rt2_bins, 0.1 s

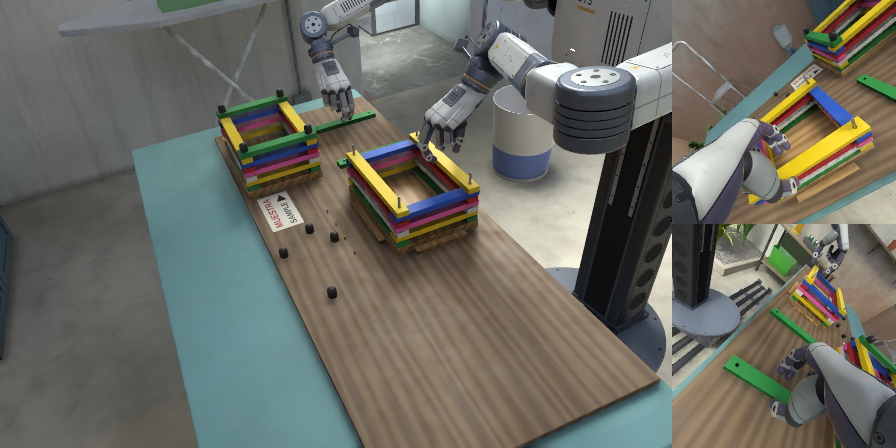R 420 -524 48, 0 0 -100, 9 100 0, 36, tips 15 21 124, 24 73 125, 6 72 125, -10 40 66, -21 39 59. L 410 -94 140, 0 1 -100, -99 11 0, 40, tips 15 -19 124, 24 -74 125, 6 -74 126, -10 -40 66, -21 -39 59. Base. Camera 999 694 756, -31 -72 -63, -88 46 -10

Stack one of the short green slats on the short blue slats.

0 128 128 123 128 128 128 158 128 128 128 128 128 128 128 128 128 128 128 128 128 128 128 131 144 133 128 128 128 148 128 128 128 128 128 128 128 128 128 128 128 128 128 128 128 128 128 128
